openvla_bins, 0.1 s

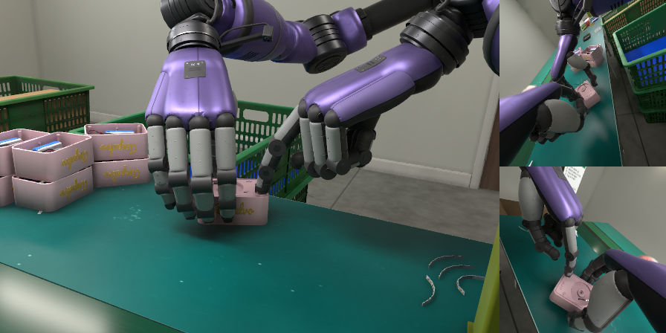R -49 45 736, 7 94 33, 5 33 -94, 87, tips 26 24 218, 37 137 219, 7 137 220, -22 132 213, -49 136 191. L 132 42 693, -6 94 33, 100 4 5, 0, tips 57 -136 165, 50 -193 212, 9 -70 112, -17 -66 102, -39 -66 95. Camera 1075, 4 -94 -33

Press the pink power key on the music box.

128 126 128 128 128 128 181 128 122 128 128 135 128 128 135 128 128 136 128 127 136 126 129 119 125 128 128 128 0 128 128 128 128 128 128 128 128 128 128 128 128 128 128 128
